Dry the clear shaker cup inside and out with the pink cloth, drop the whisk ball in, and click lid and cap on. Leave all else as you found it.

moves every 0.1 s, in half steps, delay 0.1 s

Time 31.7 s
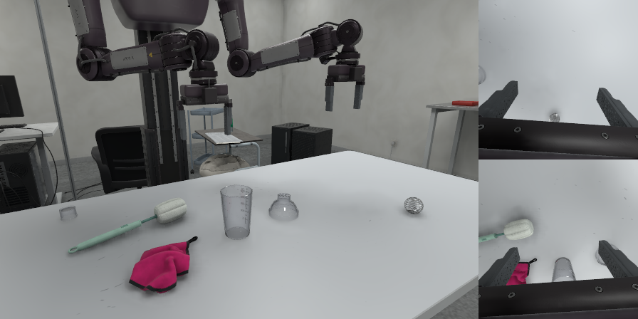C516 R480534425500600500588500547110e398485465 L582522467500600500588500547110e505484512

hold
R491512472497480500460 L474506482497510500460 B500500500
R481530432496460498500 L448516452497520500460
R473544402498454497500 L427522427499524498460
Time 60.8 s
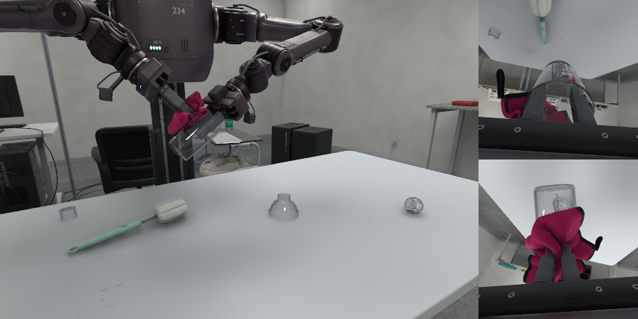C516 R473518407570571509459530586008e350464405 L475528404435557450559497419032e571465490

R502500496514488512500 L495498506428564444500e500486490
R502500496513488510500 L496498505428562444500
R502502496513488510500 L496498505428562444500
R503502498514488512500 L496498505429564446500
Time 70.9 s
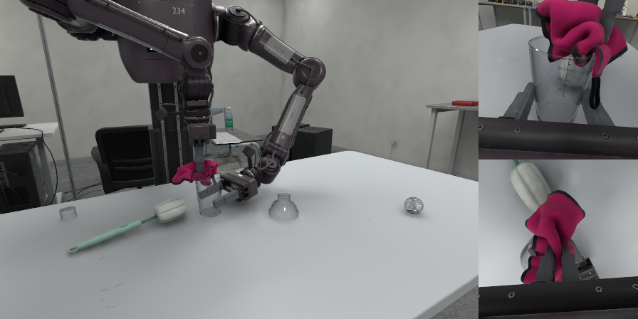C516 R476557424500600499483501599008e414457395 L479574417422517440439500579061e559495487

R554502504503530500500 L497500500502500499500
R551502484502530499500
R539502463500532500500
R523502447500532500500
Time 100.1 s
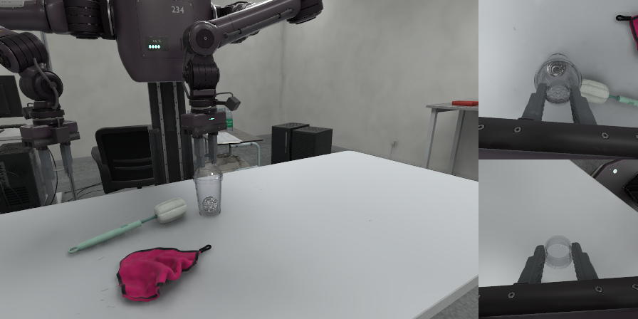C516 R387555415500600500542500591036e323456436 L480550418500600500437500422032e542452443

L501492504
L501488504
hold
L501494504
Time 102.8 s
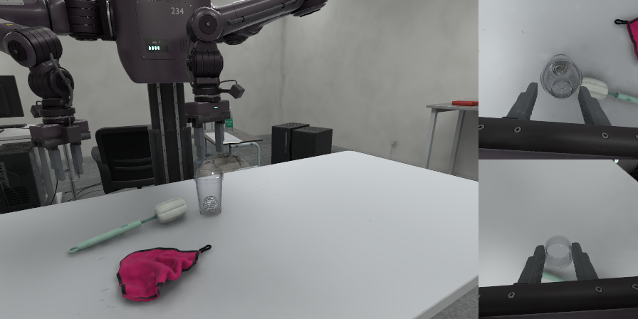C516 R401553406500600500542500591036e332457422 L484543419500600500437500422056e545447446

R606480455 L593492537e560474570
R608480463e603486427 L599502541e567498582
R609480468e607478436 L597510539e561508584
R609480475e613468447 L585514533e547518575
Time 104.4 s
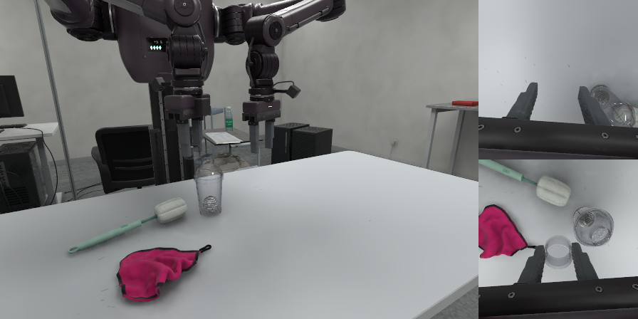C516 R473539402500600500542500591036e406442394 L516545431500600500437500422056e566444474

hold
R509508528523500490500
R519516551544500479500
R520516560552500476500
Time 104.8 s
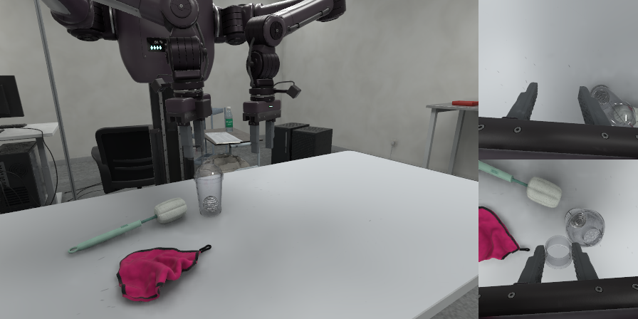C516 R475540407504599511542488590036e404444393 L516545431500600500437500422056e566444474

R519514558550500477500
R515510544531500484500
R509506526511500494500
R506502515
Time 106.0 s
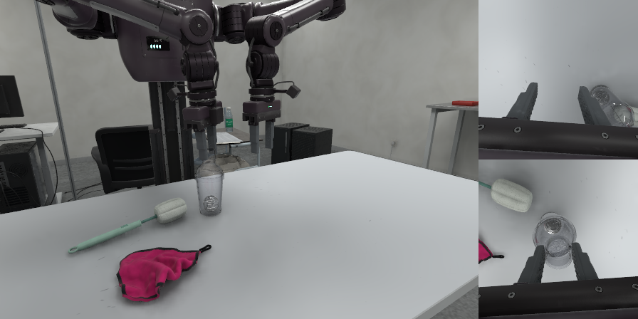C516 R481545419503600506542494591036e412449395 L516545431500600500437500422056e566444474

R494506495
hold
hold
hold
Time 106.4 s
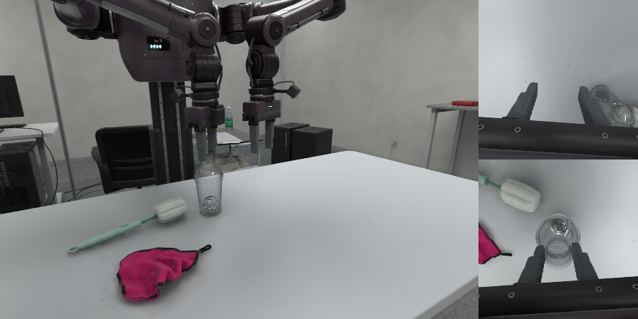C516 R480546419500600500542500591036e417448396 L516545431500600500437500422056e566444474

hold
hold
hold
R498506501
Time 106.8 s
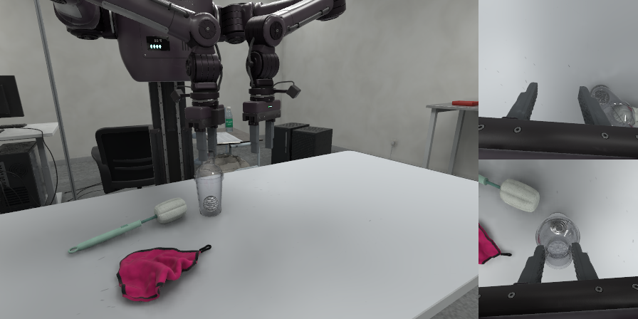C516 R480546419500600500542500591036e417448396 L516545431500600500437500422056e566444474

R498514501
R498516501
R497514502
R497516502
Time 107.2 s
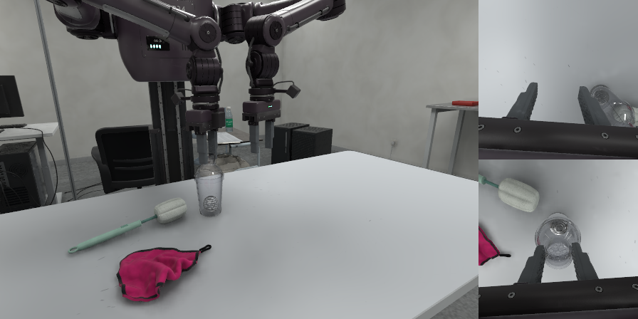C516 R481548419500600500542500591036e417450396 L516545431500600500437500422056e566444474

R497520502
hold
hold
R496510501
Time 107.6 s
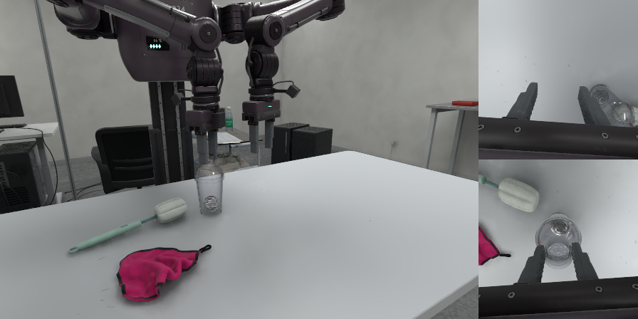C516 R481548419500600499542501591036e418450397 L516545431500600500437500422056e566444474

R496500501
R497494502
R495488504
hold
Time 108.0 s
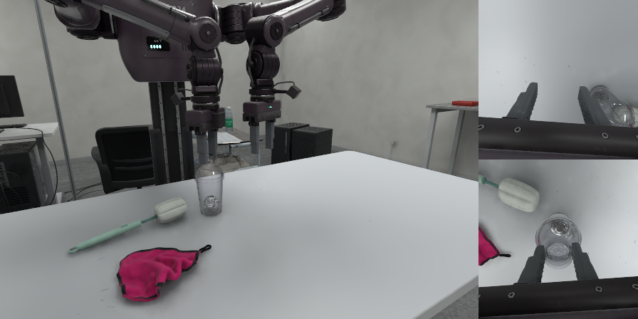C516 R481548419500600500542500591036e417450396 L516545430500600500437500422056e566444474

R497494502
hold
hold
R498504501
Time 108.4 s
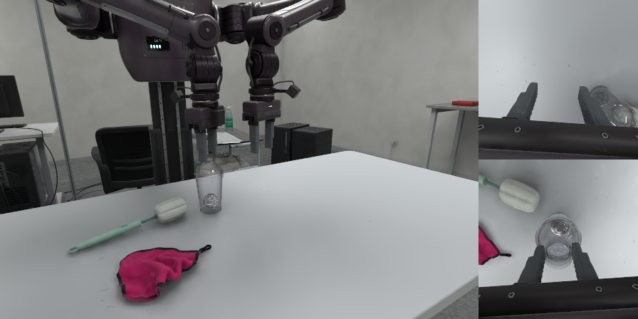C516 R480547419500600500542500591036e417449396 L516545431500600500437500422056e566444474

R498508501500500500526
R497506502
hold
hold
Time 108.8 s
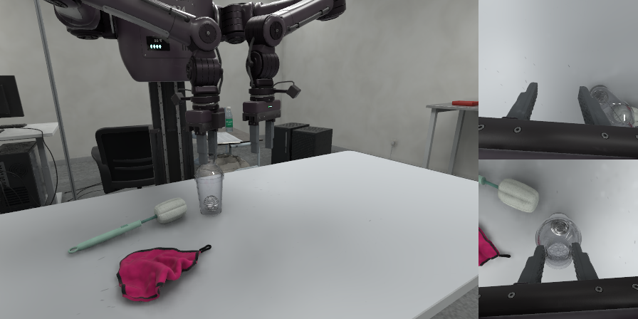C516 R481548419500600500542500591036e417450396 L516545431500600500437500422056e566444474

hold
hold
hold
hold
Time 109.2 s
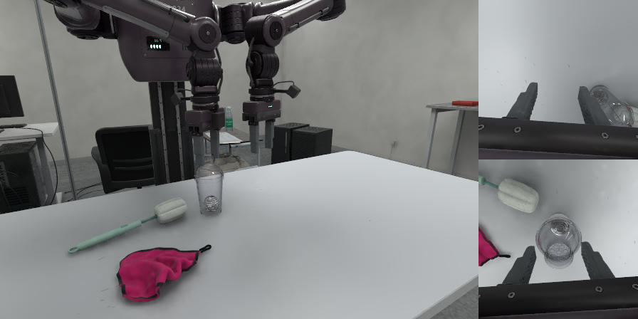C516 R480548419500600500542500591062e417450396 L516545431500600500437500422056e566444474

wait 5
R496500501
hold
hold
hold
R498468501e494478499
R497434500500500500540e491450502
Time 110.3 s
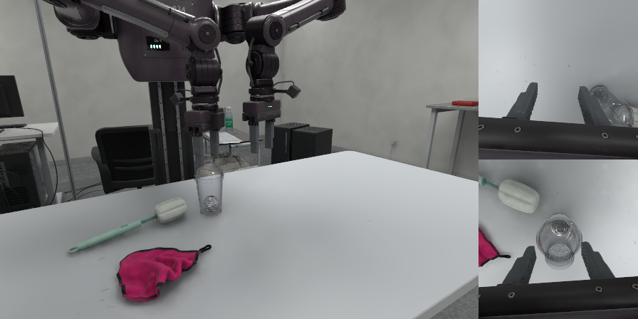C516 R480549419500600500542500591062e417450396 L516545431500600500437500422056e566444474

R482416489500500500540e474426502
R462418476500500500540e454420502
R437444460500500500540e431446495
R420474448500500500540e414474490
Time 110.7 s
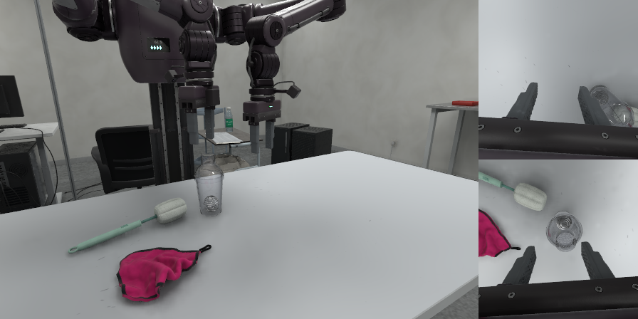C516 R477533416500600500542500591062e411436397 L516545431500600500437500422056e566444474

R421490449500500500536
R437496460
R464498479
R488498494
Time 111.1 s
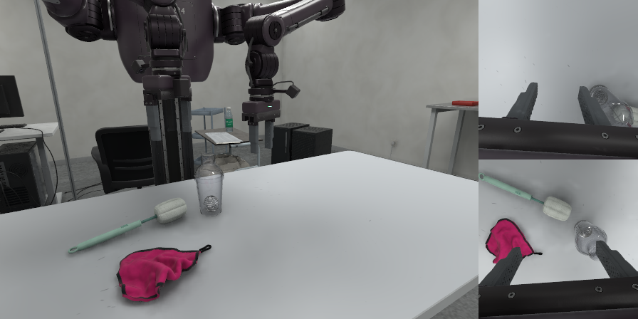C516 R461529405500600500542500591102e393432395 L516545430500600500437500422056e566444474

hold
hold
hold
hold
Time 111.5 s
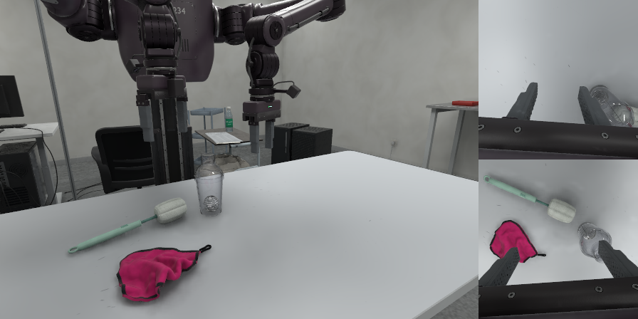C516 R460529405500600500542500591109e392432395 L516545431500600500437500422056e566444474

hold
hold
hold
hold
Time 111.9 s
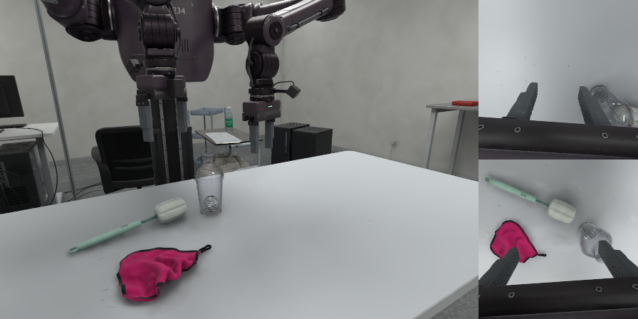C516 R460529404500600500542500591109e392432395 L516545431500600500437500422056e566444474

hold
hold
hold
hold
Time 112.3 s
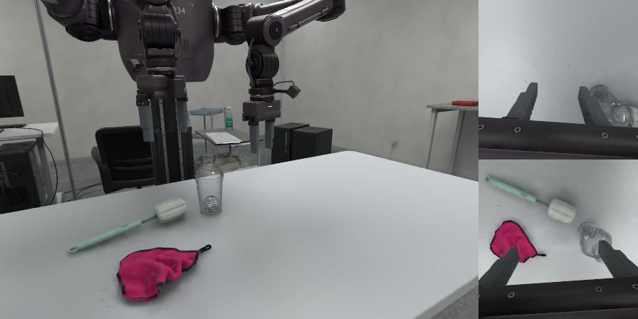C516 R460529405500600500542500591109e392432395 L516545431500600500437500422056e566444474

hold
hold
hold
hold
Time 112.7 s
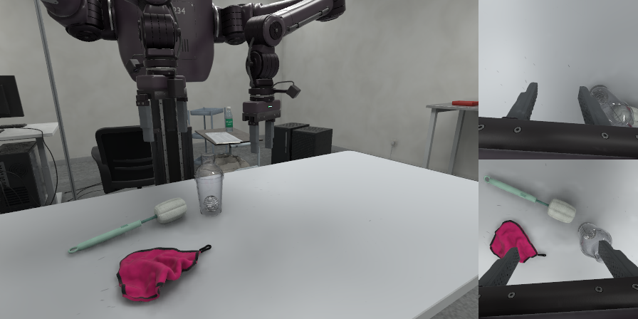C516 R460529405500600500542500591109e392432395 L516545431500600500437500422056e566444474

done
